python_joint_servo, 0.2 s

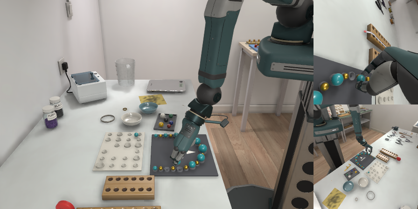R joints -55 61 114 -32 -30, 348 403 46, 28 -12 -95, 20 98 -6, 6, tips 15 31 124, 15 61 126, 6 44 66. Torso joints 769. Camera 172 1036 570, 33 -83 -44, -93 -36 -1
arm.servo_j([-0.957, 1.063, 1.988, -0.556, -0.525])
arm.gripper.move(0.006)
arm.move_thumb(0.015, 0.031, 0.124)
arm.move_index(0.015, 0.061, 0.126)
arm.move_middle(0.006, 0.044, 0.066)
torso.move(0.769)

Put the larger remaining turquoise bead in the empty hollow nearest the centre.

arm.servo_j([-0.978, 1.099, 1.972, -0.578, -0.523])
arm.gripper.move(0.000)
arm.move_thumb(0.015, 0.038, 0.123)
arm.move_index(0.016, 0.055, 0.124)
arm.move_middle(0.006, 0.044, 0.067)
